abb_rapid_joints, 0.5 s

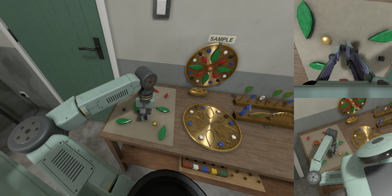R joints -92 92 79 126 82 98 130, 558 187 819, 0 0 -100, -27 96 0, 15. Torso joints 572. Base. Camera 231 33 1305, 65 29 -70, 41 -91 0
MoveAbsJ [-92.4,92.3,78.8,126.5,81.6,97.7,129.7], vmax, fine, tool0;
g_MoveTo 15.1;
Set_torso [572.3];
Set_base [0.0,0.0,0.0];

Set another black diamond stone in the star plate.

MoveAbsJ [-84.4,95.1,76.6,129.9,77.6,97.2,118.5], vmax, fine, tool0;
g_MoveTo 9.3;
Set_base [-0.2,-0.3,0.0];
